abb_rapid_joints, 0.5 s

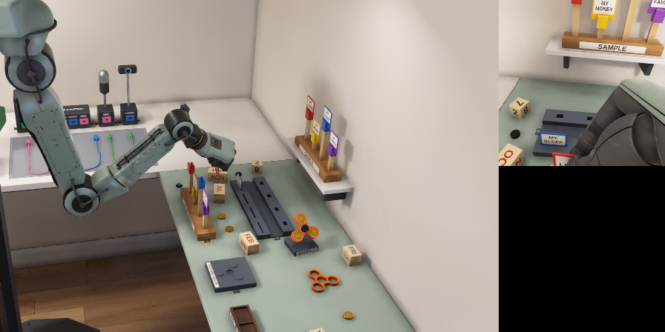R joints -12 8 123 12 -87 31, 579 195 928, 2 49 -87, 100 -9 -3, 0, tips 19 45 149, 23 60 150, 8 54 76, -14 52 67. Torso joints 612. Base. Camera 388 -1562 1945, 14 85 -50, 99 -13 6
MoveAbsJ [-11.5,8.0,122.6,12.3,-87.4,31.3], vmax, fine, tool0;
g_MoveTo 0.0;
Set_thumb [19.3,44.7,148.9];
Set_index [22.7,60.1,149.6];
Set_middle [8.3,54.3,75.7];
Set_ring [-13.6,51.8,67.4];
Set_torso [611.8];
Set_base [0.0,0.0,0.0];

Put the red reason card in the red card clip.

MoveAbsJ [-17.4,4.5,137.2,7.5,-99.5,39.8], vmax, fine, tool0;
Set_thumb [22.2,60.7,143.9];
Set_index [24.2,52.3,146.1];
Set_middle [8.3,53.9,75.9];
Set_ring [-13.6,51.9,67.3];
Set_base [0.2,0.0,0.0];
